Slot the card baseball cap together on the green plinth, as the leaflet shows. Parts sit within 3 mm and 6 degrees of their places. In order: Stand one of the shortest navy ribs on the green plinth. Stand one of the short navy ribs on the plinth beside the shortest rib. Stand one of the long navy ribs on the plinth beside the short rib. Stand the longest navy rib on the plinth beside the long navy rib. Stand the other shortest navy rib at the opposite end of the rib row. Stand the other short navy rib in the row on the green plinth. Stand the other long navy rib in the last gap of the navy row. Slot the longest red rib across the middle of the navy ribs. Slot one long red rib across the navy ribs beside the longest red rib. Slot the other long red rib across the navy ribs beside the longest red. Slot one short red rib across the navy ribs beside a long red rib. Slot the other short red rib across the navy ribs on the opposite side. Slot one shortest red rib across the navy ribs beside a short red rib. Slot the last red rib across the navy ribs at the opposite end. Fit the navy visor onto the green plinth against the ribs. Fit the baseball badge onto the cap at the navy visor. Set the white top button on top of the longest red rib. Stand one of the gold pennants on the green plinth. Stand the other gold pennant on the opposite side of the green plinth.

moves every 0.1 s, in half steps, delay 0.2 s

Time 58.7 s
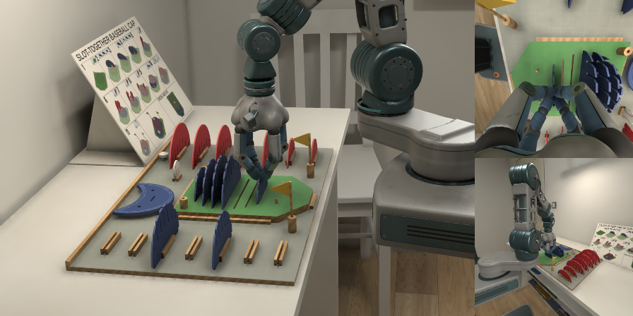C522 R503647606498600499446500584007t500487657i513500658m500513657r487500657e558536621

hold
Rt500498500i503500500
Rt500498500i503500500m500502500r498500500
hold
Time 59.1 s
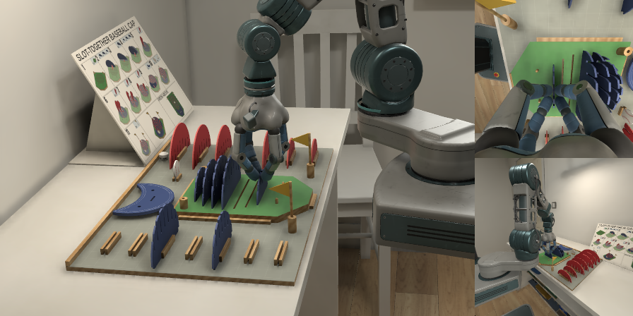C522 R503647606498600499446500584016t500483657i518500658m500517657r483500657e558536621

Rm500502500
Rr499500500
Rt500499501
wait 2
R500496500
R500494500
R500492500
R500492500
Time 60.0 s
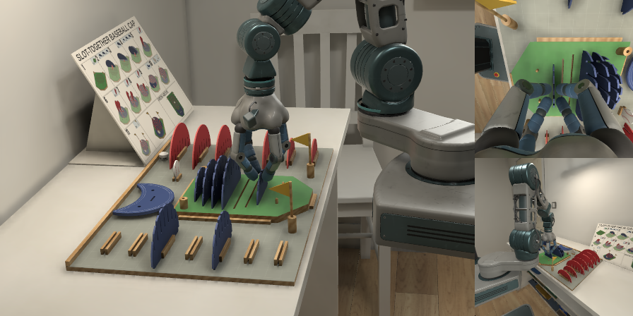C522 R503646606498600499446500584019t500481658i519500658m500519657r482500657e559536621

R500490500
R500488500
R497486492
R492486481
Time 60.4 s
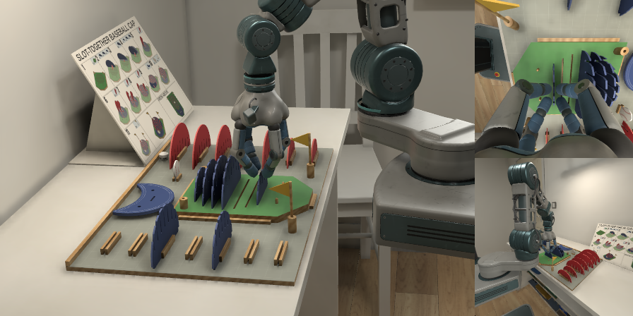C522 R503644606498600499446500584019t500481658i519500658m500519657r482500657e560536621

R485486461
R479488444
R472490426
R469490412502500498500
